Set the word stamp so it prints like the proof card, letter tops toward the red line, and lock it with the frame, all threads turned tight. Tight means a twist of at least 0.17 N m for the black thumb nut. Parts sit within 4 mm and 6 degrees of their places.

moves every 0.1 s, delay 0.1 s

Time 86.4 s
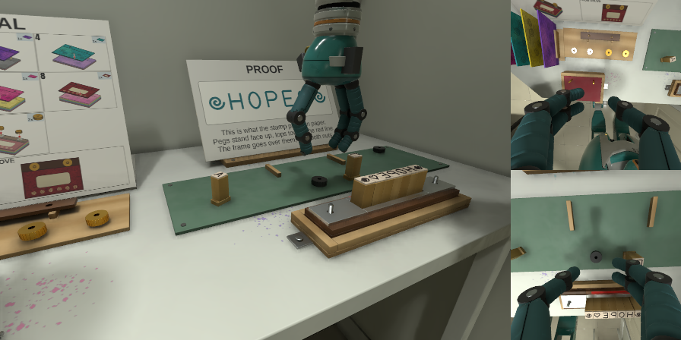C522 R526530344499600499591501542046t500468645i512531647m488531647e589442315 L435484288500600501591500542034t500526645i512475646m488475646e384445236

hold
hold
R500508500t500505500i500494499m500495500
R500517500
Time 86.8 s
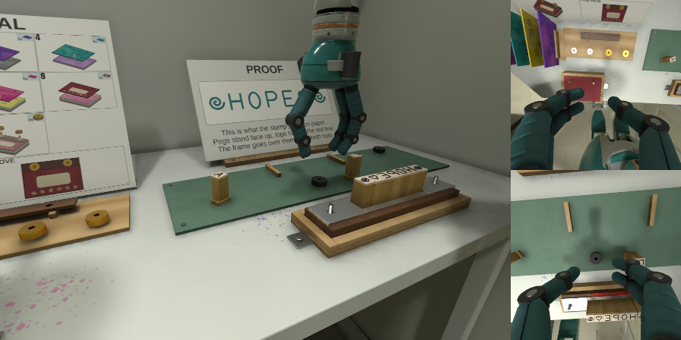C522 R526531344500600500591500541046t500468645i512531647m488531647e589442316 L435484288500600501591500542034t500526645i512475646m488475646e384445236

R500524499499500500500t500505500m500495500
R500525500m500498500
R501521500t500506499i500496499m500496499
R500514500t500501500i500499500m500499500
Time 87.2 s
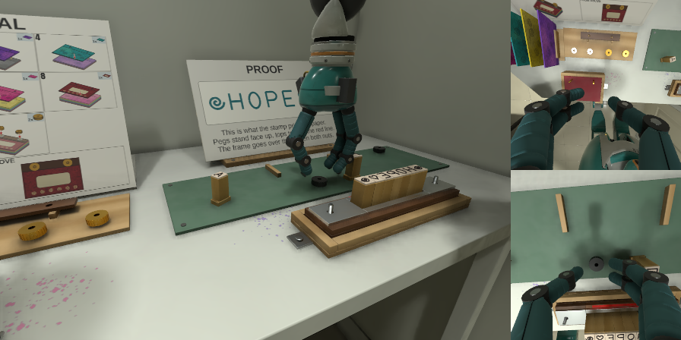C522 R526540344499600499591501541036t500473645i512526646m488526647e587446318 L435484288500600501591500542034t500526645i512475646m488475646e384445236

R500507500
Ri500501501
R500500500
Rt500499500
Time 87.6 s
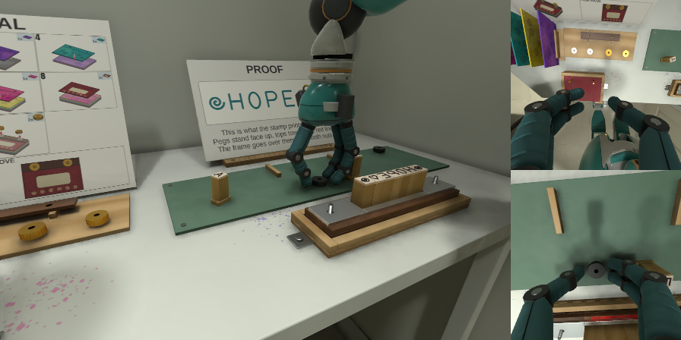C522 R526544344499600499591501541033t500475645i512525647m488525646e586448318 L435484288500600501591500542034t500526645i512475646m488475646e384445236

Rt500504500i500496500m500496500
Rt500510500i500489500m500489500
Rt500503499i500497499m500498499
Rt500502500i500498500m500498500
Ri500499500m500499500
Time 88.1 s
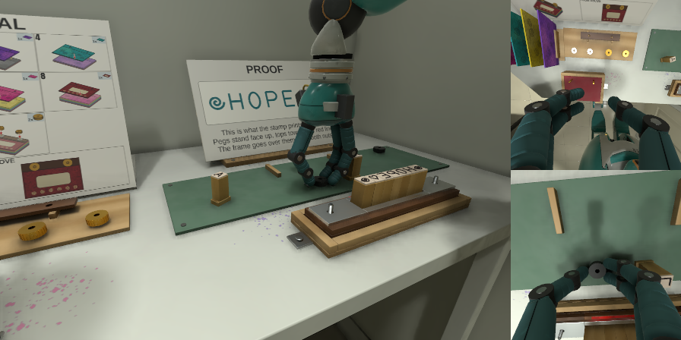C522 R526544344499600499591501541022t500480645i512519646m488519646e586448318 L435484288500600501591500542034t500526645i512475646m488475646e384445236

Rt500504500i500496500m500496500
Rt500502500i500497500m500498500
Rt500504500i500496500m500496500
Rt500502499i500499499m500498499
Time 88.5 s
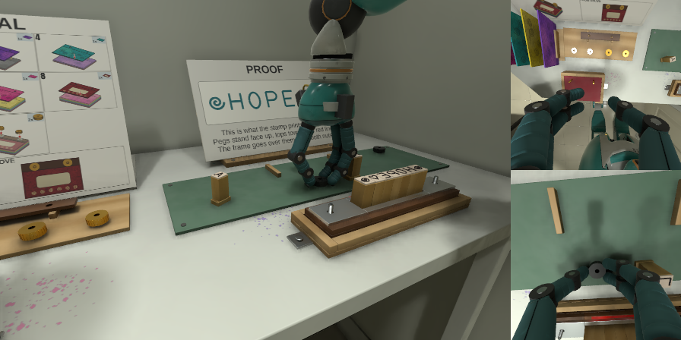C522 R526544344499600499591501541019t500481645i512517647m488518646e586448318 L435484288500600501591500542034t500526645i512475646m488475646e384445236

Rt500505498i500496498m500496498
R500498500t500507497i500494498m500494498
R500489500
R500478498500502500500t500507498e505489494
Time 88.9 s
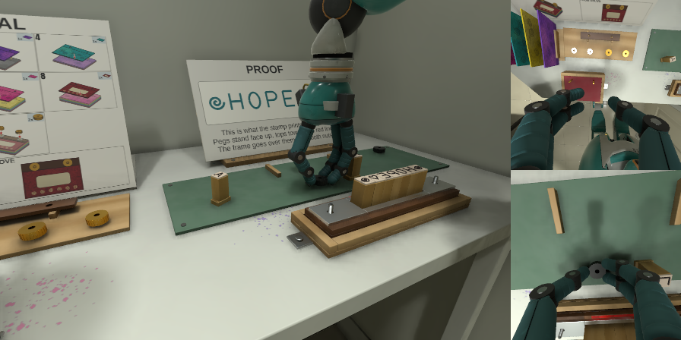C522 R526543344499600499591501541017t500483645i512516646m488517646e586448318 L435484288500600501591500542034t500526645i512475646m488475646e384445236

R498466488500511500500e507482491
R495459475500521500500m500494498e511479488
R494472460500531500500e511484489
R492487451500538500500e506489493
